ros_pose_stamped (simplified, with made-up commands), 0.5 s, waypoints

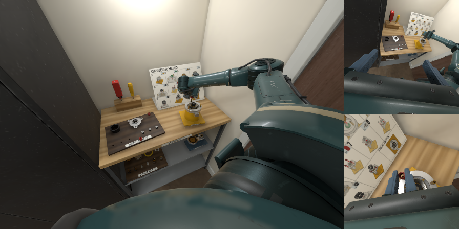R 519 -550 164, 28 -65 -70, -92 -40 0, 16. L 295 182 587, 54 -59 -60, -60 -77 21, 110. Base. Head -38 42. Camera 95 -52 571, 58 -46 -67, -62 -78 0
right_pose: {position: {x: 0.5186, y: -0.5497, z: 0.1640}, orientation: {x: 0.772, y: -0.507, z: 0.321, w: 0.211}}
right_gripper: {position: 0.0158}
left_pose: {position: {x: 0.2951, y: 0.1821, z: 0.5871}, orientation: {x: 0.860, y: -0.249, z: 0.382, w: 0.231}}
left_gripper: {position: 0.1100}
base: {forward: 0.0000, left: 0.0000, turn_left: 0.000}
head: {pan: -0.669, tilt: 0.732}

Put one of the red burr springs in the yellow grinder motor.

right_pose: {position: {x: 0.5188, y: -0.5493, z: 0.1560}, orientation: {x: 0.772, y: -0.506, z: 0.321, w: 0.211}}
right_gripper: {position: 0.0123}
left_pose: {position: {x: 0.2950, y: 0.1823, z: 0.5871}, orientation: {x: 0.860, y: -0.249, z: 0.382, w: 0.231}}
